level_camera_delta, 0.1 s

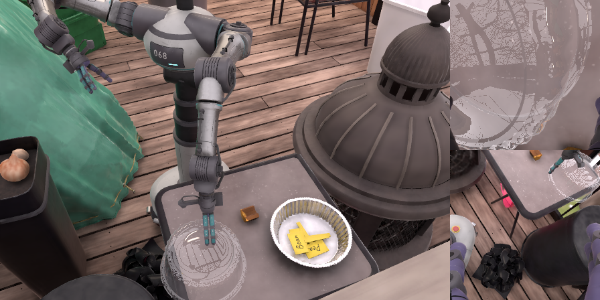R -328 535 780, 65 67 -36, -16 -34 -93, 83, tips 0 -50 96, 8 49 97, -8 49 97. L -37 763 483, 4 94 -35, -10 35 93, 83, tips 0 57 92, 8 -57 93, -8 -56 92. Camera 1539, 0 71 71, 100 -1 0

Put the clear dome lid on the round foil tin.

R500500500 L498500514501500500500t500500500i500505502m500504502
